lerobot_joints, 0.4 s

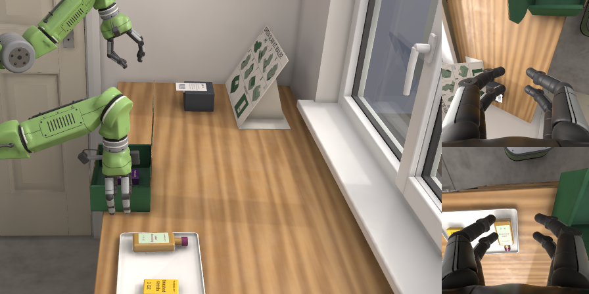R joints -3 -27 75 61 50 -134 -31, 470 -176 118, 7 0 -100, 10 99 1, 66, tips 18 -41 147, 18 41 147, -18 40 146, -18 -41 147. L joints 24 -17 86 61 64 -140 35, 526 352 294, 40 -1 -92, -92 -1 -40, 35, tips 18 25 146, 18 -25 147, -18 -26 146, -18 26 147. Torso joints 750. Base. Camera 424 -1465 954, 19 86 -47, 98 -18 7
{"right_j1.pos": -3.2, "right_j2.pos": -27.1, "right_j3.pos": 75.2, "right_j4.pos": 61.3, "right_j5.pos": 49.5, "right_j6.pos": -133.9, "right_j7.pos": -31.3, "right_grip.pos": 52, "right_thumb_x.pos": 18.3, "right_thumb_y.pos": -40.8, "right_thumb_z.pos": 146.8, "right_index_x.pos": 18.4, "right_index_y.pos": 40.8, "right_index_z.pos": 146.5, "right_middle_x.pos": -18.4, "right_middle_y.pos": 40.5, "right_middle_z.pos": 146.5, "right_ring_x.pos": -18.4, "right_ring_y.pos": -40.7, "right_ring_z.pos": 147.0, "left_j1.pos": 24.4, "left_j2.pos": -16.5, "left_j3.pos": 86.4, "left_j4.pos": 61.1, "left_j5.pos": 64.5, "left_j6.pos": -140.0, "left_j7.pos": 35.2, "left_grip.pos": 27, "left_thumb_x.pos": 18.1, "left_thumb_y.pos": 25.2, "left_thumb_z.pos": 146.4, "left_index_x.pos": 18.4, "left_index_y.pos": -25.5, "left_index_z.pos": 146.5, "left_middle_x.pos": -18.4, "left_middle_y.pos": -25.6, "left_middle_z.pos": 146.3, "left_ring_x.pos": -18.4, "left_ring_y.pos": 25.5, "left_ring_z.pos": 146.8, "t1.pos": 750.5, "forward.pos": 0.0, "left.pos": 0.0, "turn_left.pos": 0.0}

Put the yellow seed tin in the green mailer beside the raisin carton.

{"right_j1.pos": 12.5, "right_j2.pos": -18.1, "right_j3.pos": 68.9, "right_j4.pos": 58.3, "right_j5.pos": 48.0, "right_j6.pos": -131.4, "right_j7.pos": -47.8, "right_grip.pos": 52, "right_thumb_x.pos": 18.3, "right_thumb_y.pos": -41.1, "right_thumb_z.pos": 146.8, "right_index_x.pos": 18.4, "right_index_y.pos": 40.9, "right_index_z.pos": 146.5, "right_middle_x.pos": -18.4, "right_middle_y.pos": 40.7, "right_middle_z.pos": 146.5, "right_ring_x.pos": -18.4, "right_ring_y.pos": -41.5, "right_ring_z.pos": 147.0, "left_j1.pos": 24.3, "left_j2.pos": -16.5, "left_j3.pos": 86.4, "left_j4.pos": 61.1, "left_j5.pos": 64.4, "left_j6.pos": -140.0, "left_j7.pos": 35.2, "left_grip.pos": 27, "left_thumb_x.pos": 18.1, "left_thumb_y.pos": 25.3, "left_thumb_z.pos": 146.4, "left_index_x.pos": 18.4, "left_index_y.pos": -25.2, "left_index_z.pos": 146.6, "left_middle_x.pos": -18.4, "left_middle_y.pos": -25.9, "left_middle_z.pos": 146.4, "left_ring_x.pos": -18.4, "left_ring_y.pos": 26.2, "left_ring_z.pos": 146.3, "t1.pos": 750.5, "forward.pos": 0.1, "left.pos": 0.0, "turn_left.pos": 0.0}
